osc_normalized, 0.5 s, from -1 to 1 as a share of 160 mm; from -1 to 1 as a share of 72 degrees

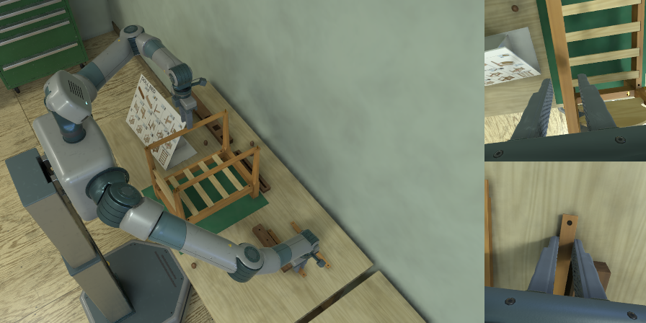R 623 -534 773, 0 0 -100, -100 0 0, 19. L 484 120 1173, 0 0 -100, 0 -100 0, 36. Base. Camera 13 -954 2448, 35 49 -80, 83 -56 2

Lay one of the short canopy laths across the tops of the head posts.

[-0.004, 0.016, 0.146, 0.001, 0.002, 0.010, 1.00, 0.007, 0.155, 0.002, 0.000, -0.003, 0.029, 0.43, 0.000, 0.000, 0.000]
